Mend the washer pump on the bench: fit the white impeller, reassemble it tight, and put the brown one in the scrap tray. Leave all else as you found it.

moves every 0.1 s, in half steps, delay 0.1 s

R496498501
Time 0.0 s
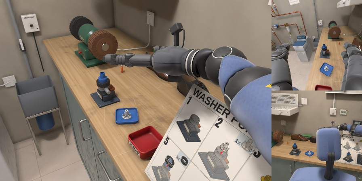C532 R500560394435522573576520561152t500408677i515590678m485590678e539530218

B500503500
B500511500
B500521500
B500531500
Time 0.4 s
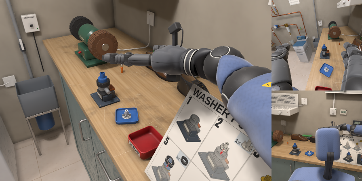C532 R498560398435521573576520561152t500408677i515590678m485590678e537530222

B500540500
B500549500
B500556500
B500561500
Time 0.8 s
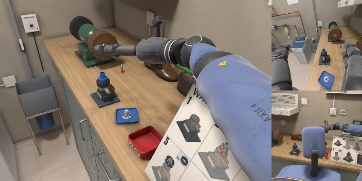C532 R488560416435522573576520561152t500408677i515590678m485590678e527530240

B500565500
B500568500
B500568500
B500566500
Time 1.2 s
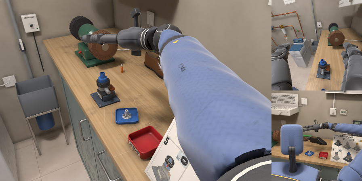C532 R474560442436522573576520561152t500408677i515590678m485590678e513530265

B500563501
B500558501
B500551500
B500543500
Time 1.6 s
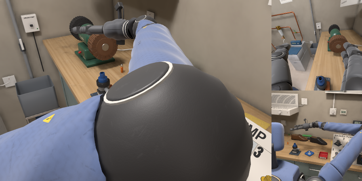C532 R462560464435522573576520561152t500408677i515590678m485590678e501530287

B500534500
B500525500
B500514500
hold
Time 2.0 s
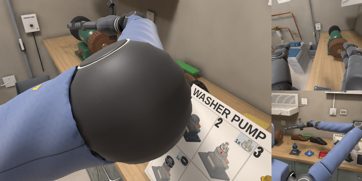C532 R457560473435522573576520561152t500408677i515590678m485590678e496530296

hold
hold
hold
hold
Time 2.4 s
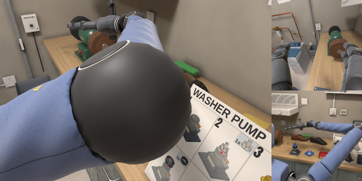C532 R457560473435521573576520561152t500408677i515590678m485590678e496530297

hold
hold
E499500
E484504
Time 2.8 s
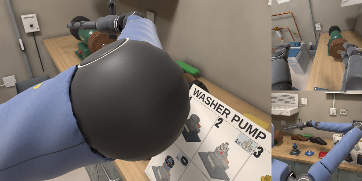C532 R457560473435521573576520561152t500408677i515590678m485590678e496530297

E457510
E430516
E417519
E427517
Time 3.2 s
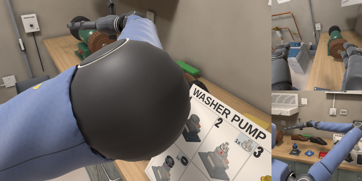C532 R457560473435522573576520561152t500408677i515590678m485590678e496530297

hold
hold
hold
hold
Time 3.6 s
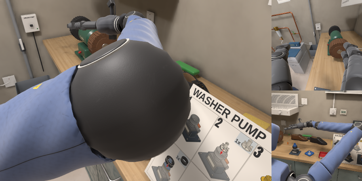C532 R457560473435522573576520561152t500408677i515590678m485590678e496530297

hold
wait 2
R496502500496504500500t500506500i500494500m500494500
R496506498488510501500t500512500i500488500m500488500
R496508494481518502500t500511500i500489500m500489500
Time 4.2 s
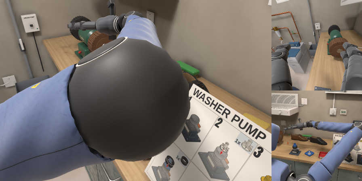C532 R457561473438524574578523558147t500415677i515584679m485584679e495528296

R496512491477522502500t500509499i500490499m500490499
R496514491474524503500t500507499i500490499m500490499
R496516494474524503500t500506500i500489500m500489500
R496514494472526502500t500506500i500488500m500488500
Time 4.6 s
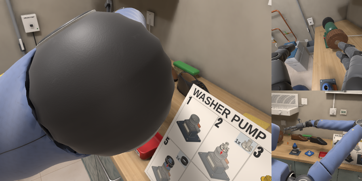C532 R457565471450536579586534539122t500425677i515570678m485570678e489520292

R497514492472526502500t500507500i500488500m500488500e463448493
R496514491472526502500t500508500i500488500m500488500
R496516491472526502500t500508500i500488500m500488500
R496514494472526502500t500508500i500488500m500488500
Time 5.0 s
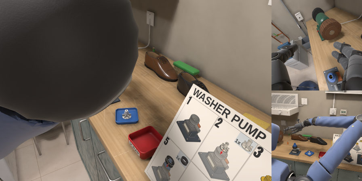C532 R457569469464551578590542514099t500434677i515555678m485555678e481509291

R498514495472524502500t500509500i500495500m500495500
R496514494471524504500t500509500i500495500m500495500
R496514494471526504500t500510500i500496500m500496500e458448526
R496514494472526502500t500509500
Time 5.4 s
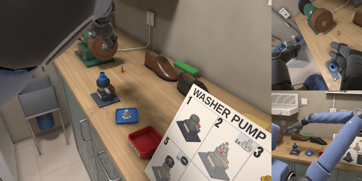C532 R458573467476565572588545488080t500445677i515548678m485548678e473499295

R496514494470526501500t500501500i500497500m500497500
R498516495472526502500t500508499i500491499m500491499
R497516496472526502500t500502500i500499500m500499500
R498516495472524502500t500510499i500495499m500495499
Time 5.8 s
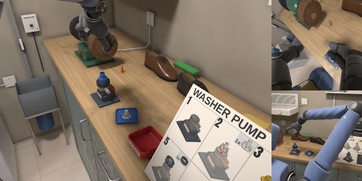C532 R458577466488579561583542462067t500452676i515542678m485542678e465489303

R498514495472524502500t500501500i500504500m500504500
R498516495472526502500
R497516496471526504500i500504501m500504501e458466562
R497514496471524504500e459468564
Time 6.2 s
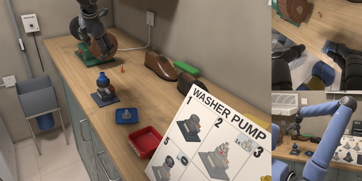C532 R459581464496589545572534440068t500454676i515545678m485545678e456482314

R496516496472524502500e467476566
R497516496472526502500e485490566
R500516496472526502500e497502568
R500516496471524504500e491502572
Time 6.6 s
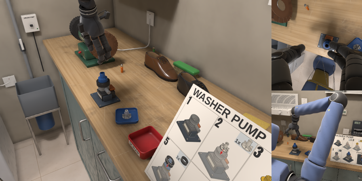C532 R459585462500596527558522422070t500454676i515546678m485546678e452479327

R497520496471524504500
R496518498472524502500
R499514497475522501500
R499512497479518501500
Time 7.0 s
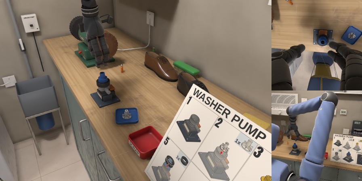C532 R459589461501600507543506410070t500454676i515546678m485546678e447478342

R499508497484514501500
R499504497
hold
hold
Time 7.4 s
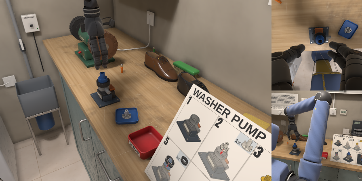C532 R460591460500600500537500407070t500454676i515546678m485546678e444478348

hold
hold
hold
R496496503
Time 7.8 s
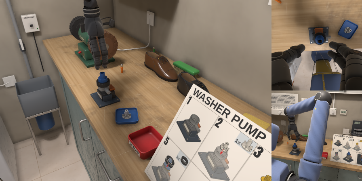C532 R460591460501600500537500407070t500454676i515546678m485546678e444478348

R494496504
R494496504
hold
hold
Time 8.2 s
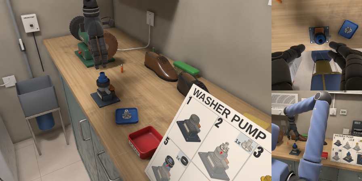C532 R459591461501600500537500407070t500454676i515546678m485546678e444478348

R499518497t500502501i500498500m500498500
R502538496t500502500
R507560495499500502500t500507499i500494499m500494499
R508574493t500503500i500498500m500498500
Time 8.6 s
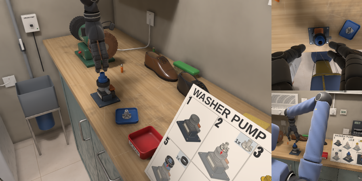C532 R460598460500600500537500407065t500456676i515543678m485543678e448481349

R507570495t500499500e534528512
R503556495
R500538496t500498500
R500526496
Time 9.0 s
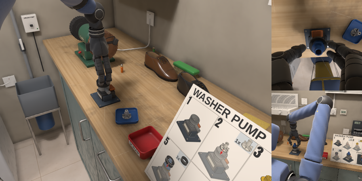C532 R462611458500600500537500407064t500456676i515543678m485543678e454486351

R499512497
hold
R497498501
hold
Rt500504500i500496500m500496500
Rt500511500i500489500m500489500
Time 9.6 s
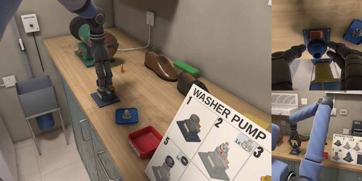C532 R462613458500600500537500407064t500456676i515543678m485543678e455486351

Rt500506499i500495499m500495499
Rt500502500i500497500m500497500
Rt500503500i500497500m500498500
Rt500513498i500490498m500490498
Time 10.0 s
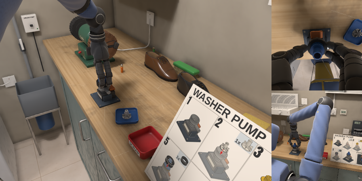C532 R462613458500600500537500407052t500462676i515537678m485536678e455486351

Rt500522494i500483496m500483496
Rt500525492i500480495m500481495
R497498501500498500500t500523493i500481495m500483496
R499498502500486500500
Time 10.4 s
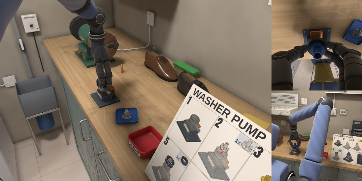C532 R462613458500600500537500407048t500464676i515535678m485534678e455486351

R499498502500470500500t500521494i500482496m500484496
R499496502500444500500
R499496502501424498500t500520494i500483496m500485496e468478511
R497498501501414498500
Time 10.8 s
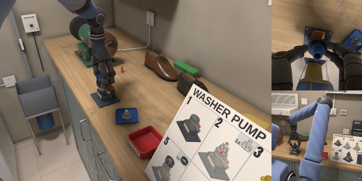C532 R462613458500600500569500428048t500464676i515535678m485534678e451483352

R497496501500412500500
R499496502500412500500t500519495
R498496504500414500500e463482511
R496496503500414500500i500484496
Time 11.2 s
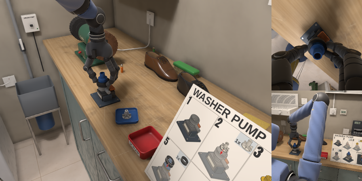C532 R462613458500600500599500485048t500464676i515535678m485534678e443479354

R496496503500416500500
R496496503502428501500e495498502
R496496503502444501500e510504498
R496498503500468500500
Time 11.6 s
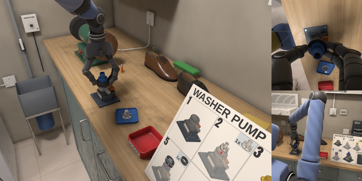C532 R463613457500600500593500537048t500464676i515535678m485534678e440477355

hold
R496496504500498500500
hold
hold
R497498501
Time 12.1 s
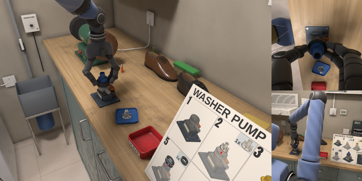C532 R463613457500600500591500542048t500464676i515535678m485534678e439477355

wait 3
R496498504t500517496i500486497m500488498
R495498506500502500500t500507498i500494499m500495499
R495498506500504500500t500499500i500501500m500501500
R496498504500506500500t500498500i500502500m500502500
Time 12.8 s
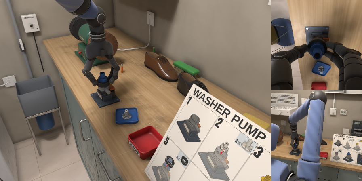C532 R463613458500600500591500541050t500463676i515536678m485534678e439477355

R496498504500516500500t500497500i500503500m500503500
R496498503501532498500t500497500i500504500m500504500
R496498503501562498500t500495500i500505500m500507500
R497496501500588500500
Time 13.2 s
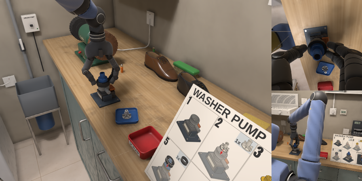C532 R462613458500600500599500515058t500459676i515540678m485539678e443479354

R497498501500600500500m500504500
R497498501500604500500m500501500e543528495
R496498503500604500500i500501500
R496498503498602499500
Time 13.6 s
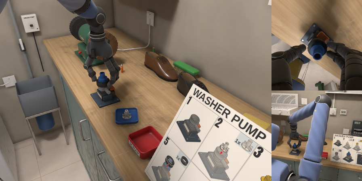C532 R462613458500600500581501442063t500456676i515542678m485543678e453484352

R497498501498602499500
R497498501498602499500e537528498
R497500501500604500500
R499498502501604498500
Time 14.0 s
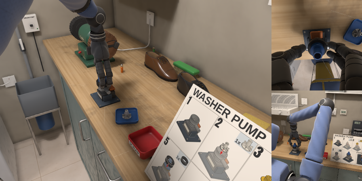C532 R463613458499600500517500401064t500456676i515542678m485543678e461491351

R499498502499600497500e532528503
R497498501498598499500
R496498503500598500500e528528503
R499498502500598500500
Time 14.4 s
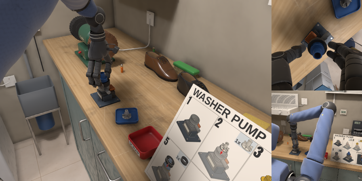C532 R463613459500600500445500417064t500456676i515542678m485543678e468497350

R498498499498598499500
R497498501498598499500e527528504
R497500501500598500500
R497498501500596500500
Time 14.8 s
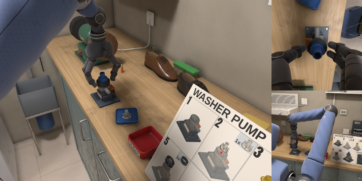C532 R463613459500600500403500476064t500456676i515542678m485543678e474503350

R498498499500596500500e522526504
R498498499498598499500
R496498500498598499500
R496500500500598500500e521528504
